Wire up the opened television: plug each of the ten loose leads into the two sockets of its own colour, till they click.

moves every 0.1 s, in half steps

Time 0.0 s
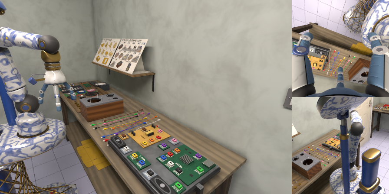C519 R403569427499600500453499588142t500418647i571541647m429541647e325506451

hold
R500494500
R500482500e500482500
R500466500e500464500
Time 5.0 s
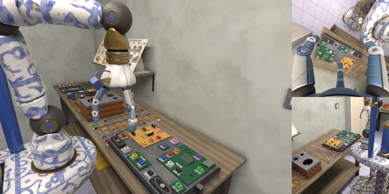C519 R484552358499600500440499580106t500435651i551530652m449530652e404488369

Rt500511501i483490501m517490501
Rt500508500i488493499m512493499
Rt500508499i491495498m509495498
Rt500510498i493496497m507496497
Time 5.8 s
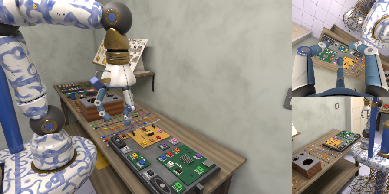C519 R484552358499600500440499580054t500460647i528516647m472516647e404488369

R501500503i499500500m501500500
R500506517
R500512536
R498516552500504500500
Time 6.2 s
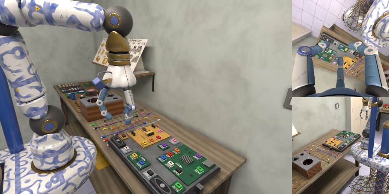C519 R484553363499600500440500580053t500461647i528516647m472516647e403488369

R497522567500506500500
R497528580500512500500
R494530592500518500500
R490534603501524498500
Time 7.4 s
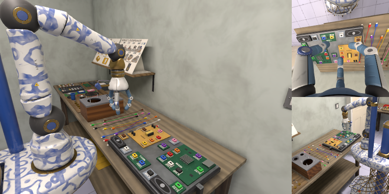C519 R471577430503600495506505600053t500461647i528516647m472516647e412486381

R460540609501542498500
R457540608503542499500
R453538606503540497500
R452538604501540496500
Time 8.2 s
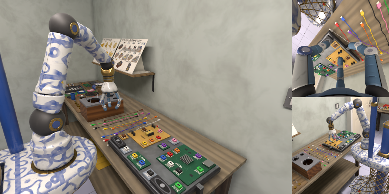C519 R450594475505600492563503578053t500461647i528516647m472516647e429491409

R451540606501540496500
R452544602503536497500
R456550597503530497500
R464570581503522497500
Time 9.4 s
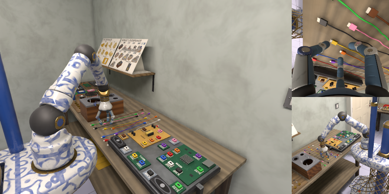C519 R437635503506599491584500555053t500461647i528516647m472516647e431517448

R500504500
hold
hold
Ri499499500m501499500
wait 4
Ri499500500m501500500
hold
hold
Ri499499500m501499500
hold
hold
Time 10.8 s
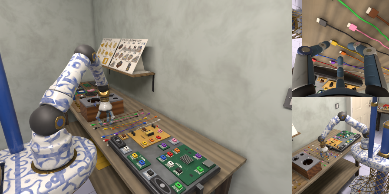C519 R437635503506599491584500555050t500461647i526515647m474515647e431517448

R504510495i495497501m505497501
R507520492
R509524493501502498500i495497501m505497501
R506524494i495497501m505497501
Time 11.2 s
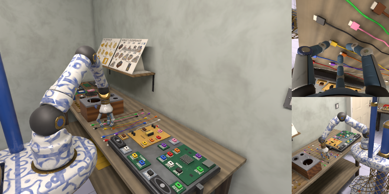C519 R439639501507599491584499554042t500461647i521512648m479512648e432519449

R504522495i495497501m505497501
R503520499i494496500m506496500
R501514498i492496499m508496499
R500508500i492495498m508495498
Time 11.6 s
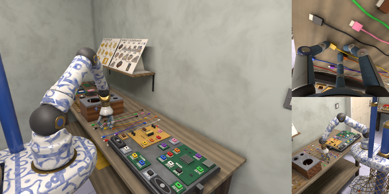C519 R439642501507599491584499554031t500460647i514508648m486508649e432521450

R500506500i491495497m509495497
Rt500500499i491495496m508495496
Rt500501499i491495496m505497498
Rt500501499i493496497
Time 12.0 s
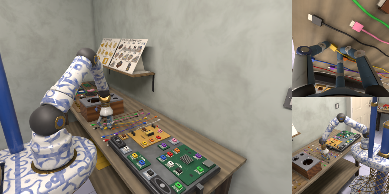C519 R439643501507599491584499554020t500460646i505503645m493503646e432521451

Rt500502499i498499499
R500498500499500502500t500502500i500499500
R501496498493500512500t500502500i501500500
R501492498485498524500t500501501
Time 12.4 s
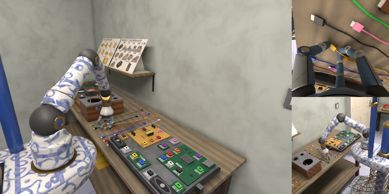C519 R439642501501599487584506554018t500462646i506503645m493503646e434522451

R499488496480498531500t500499501
R496484492480498533500t500498501
R493484489480498533500
R493486489480500531500t500499500
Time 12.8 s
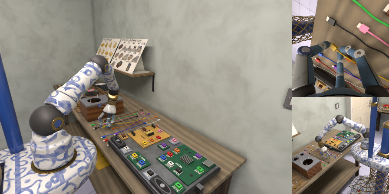C519 R437639499478593472578534552020t500461647i507503646m493503646e445529452

R493490489480500531500
R491492488480498531500
R491494490478498530500
R493496489478498530500
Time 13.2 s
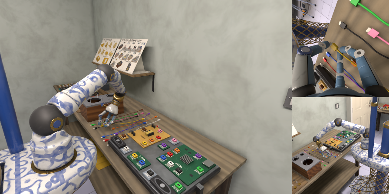C519 R435637496458580458567559546020t500460647i507503646m493503646e451540454

R493498489480498531500
R495498492480500531500
R494500494479500529500
R496502494480498527500
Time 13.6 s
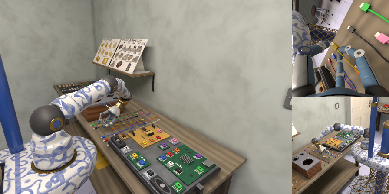C519 R433636494442562447551578536020t500460647i507503646m493503646e455555457

R498502495484498522500
R498502495487500519500
hold
hold
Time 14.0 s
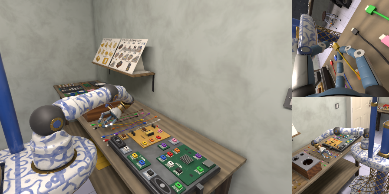C519 R432636493436551442542586530020t500460647i507503646m493503646e455567459

hold
hold
R500500500499500502500
Rt500510500
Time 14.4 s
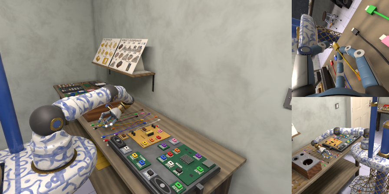C519 R432636493436551442542586529020t500460647i507503646m493503646e455568459

Rt500505503
Rt500505503
Rt500506503
Rt500508501
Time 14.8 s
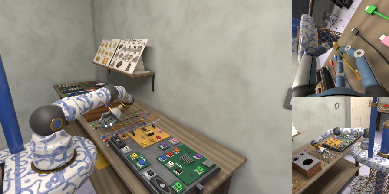C519 R432636493436550442541586529014t500470650i507503646m493503646e455568459

Rt500510500
Rt500511499
Rt500512498
Rt500512497
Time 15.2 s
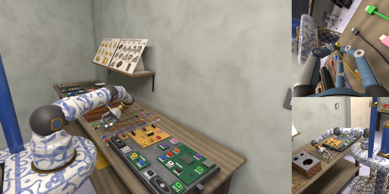C519 R432636493436550442541586529005t500483649i507503646m493503646e455568459

Rt500511497
Rt500512496
Rt500512496
Rt500513496
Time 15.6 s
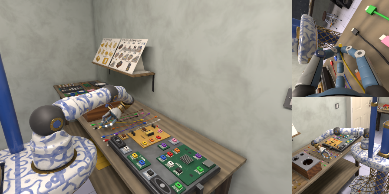C519 R432636493436550442541586529001t500492647i507506646m493504646e455568459

Rt500512496i496495498
Rt500511495i494492497m503497498
Rt500509494i495489496m504495496
R500488500508500490500t500506494i495487494m505494495
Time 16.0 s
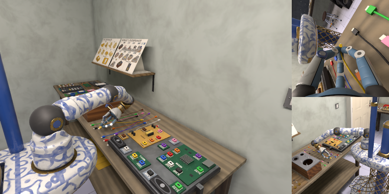C519 R432636493437551442542586530000t500493647i507506647m493504646e455568459

R498470499522500476500t500502496i494486494m506493495
R497450497529500466500t500502495i494486493m505496497
R499436497533500463500
R500426500533500463500
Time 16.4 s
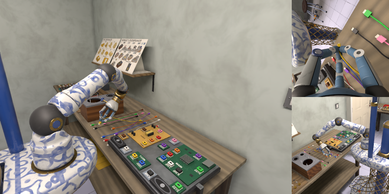C519 R432625494453577457561564547001t500487646i507501646m494500644e454539452

R502414501533500463500t500506501i496503499m501504501
R504402501533500463500i494505499m502507502
R507392505533498463500t500506501i493506499m502509502
R510384508533500463500t500507500i491502497m501502500
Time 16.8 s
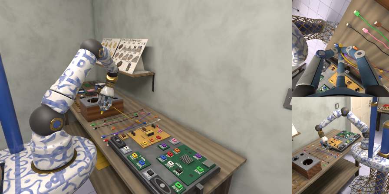C519 R434604495477595479574531560002t500493647i507508647m494507647e443511437

R512380509533502463500t500506499i490497495m502497498
R512378509527504467500t500503498i490492494m501495498
R512376509520506475500t500499498i493488494
R516378510512510483500t500495498i495487494
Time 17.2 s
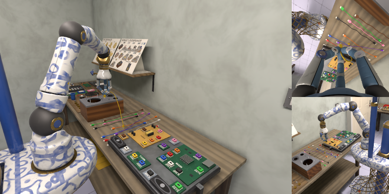C519 R438577498499600499580502559001t500492647i506506647m492505647e431496421

R521380506505512493500t500495498i495487494
R533386497500516500500t500497497i495487493
R549394484499518502500t500502497i494488493
R566412464498518499500t500509498i493492494
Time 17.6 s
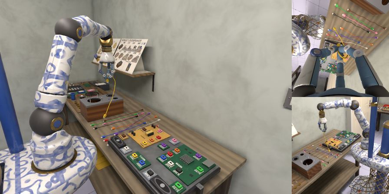C519 R447552496500600501587499549003t500485646i507499645m493503646e429493416

R581436446498518499500t500507501i492496495
R592460433497518501500
R595482426497516501500t500506499i499502499
R596494422498516499500t500508498
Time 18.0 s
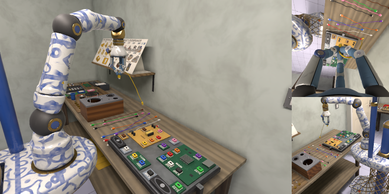C519 R467545481500600500593500538001t500490648i507504646m493504646e432491409

R594500422498518499500t500510496
R594500422498518499500t500510496i498499499m502498499
R596500422498518499500t500510495i497497499m503496498
R594500422500518500500t500509494i495495498m504494498
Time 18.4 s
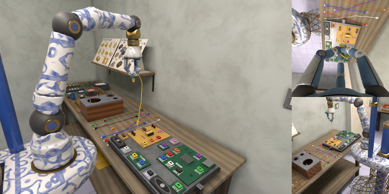C519 R488545464499600500597501524001t500492647i507505646m494505646e434490404

R594500422501518498500t500509493i495493498m504492497
R594502422499518497500t500507494i495492497m505491496
R592508423498516499500t500509493i494493496m506491495
R577534430498516499500t500511492i493494496m507492495
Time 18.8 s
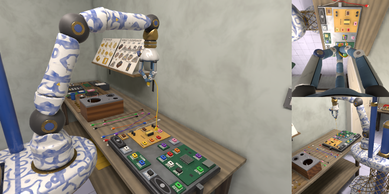C519 R506546449499600500599501513001t500489647i507502646m494502646e441492402

R551570442498516499500
R517594453499512497500
R485604458499510497500
R460598451
